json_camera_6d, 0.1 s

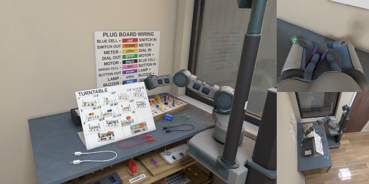R -146 72 1523, -66 44 61, 75 42 50, 42, tips 0 -31 157, 30 0 158, 0 31 158, -31 0 158. Base. Camera 610, 2 -94 -33
{"arm": {"position": [-0.146, 0.072, 1.523], "rotation": [0.038, -0.792, 0.610, 0.753, 0.424, 0.503], "gripper": 0.042, "thumb": [0.000, -0.031, 0.157], "index": [0.030, 0.000, 0.158], "middle": [0.000, 0.031, 0.158], "ring": [-0.031, 0.000, 0.158]}, "base": [0.000, 0.000, 0.000]}

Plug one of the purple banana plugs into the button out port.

{"arm": {"position": [-0.146, 0.081, 1.526], "rotation": [0.038, -0.792, 0.609, 0.752, 0.424, 0.504], "gripper": 0.042, "thumb": [0.000, -0.031, 0.157], "index": [0.031, 0.000, 0.158], "middle": [0.000, 0.031, 0.158], "ring": [-0.031, 0.000, 0.158]}, "base": [0.000, 0.000, 0.000]}
